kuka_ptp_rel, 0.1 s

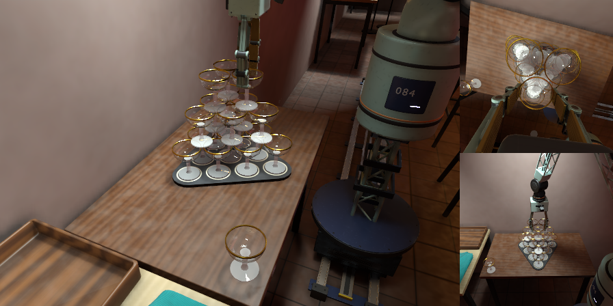R joints 48 33 123 0 23 37, 447 -462 318, 0 0 -100, -100 -9 0, 87. Torso joints 244. Base. Camera 1268 -163 647, -75 -33 -57, -40 92 0

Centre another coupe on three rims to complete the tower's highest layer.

GRIP(104.3)
